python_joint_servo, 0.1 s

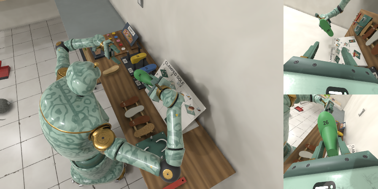R joints 110 65 -59 116 -61 68 94, 451 -135 370, 12 92 -38, 79 14 60, 44. L joints 77 78 -48 126 -24 46 15, 434 154 325, 10 -99 3, -9 -4 -99, 74. Torso joints 192. Base. Camera 89 -565 1059, 33 46 -82, 81 -59 0
right.servo_j([1.925, 1.137, -1.034, 2.020, -1.061, 1.191, 1.643])
right.gripper.move(0.044)
left.servo_j([1.349, 1.363, -0.843, 2.199, -0.415, 0.805, 0.257])
left.gripper.move(0.074)
torso.move(0.192)
base.move(0.000, 0.000, 0.000)

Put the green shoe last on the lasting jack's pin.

right.servo_j([1.849, 1.032, -1.014, 2.144, -1.038, 0.885, 1.773])
right.gripper.move(0.034)
left.servo_j([1.455, 1.339, -0.892, 2.174, -0.456, 0.860, 0.594])
